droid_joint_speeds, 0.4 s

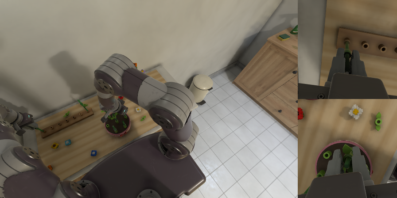R joints -29 20 50 91 -50 27 136, 393 -91 160, 17 -30 -94, -87 -50 0, 20. L joints 24 69 12 47 3 48 -25, 582 409 129, 9 0 -100, 0 -100 0, 13. Torso joints 821. Base. Camera 2 -33 882, 45 -27 -85, -51 -86 0

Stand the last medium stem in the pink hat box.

[0.00, -0.01, 0.00, 0.01, 0.00, 0.00, 0.01, 0.65, 0.00, -0.02, 0.01, 0.02, 0.00, -0.01, 0.00, 1.00, 0.000, 0.000, 0.000, 0.000]
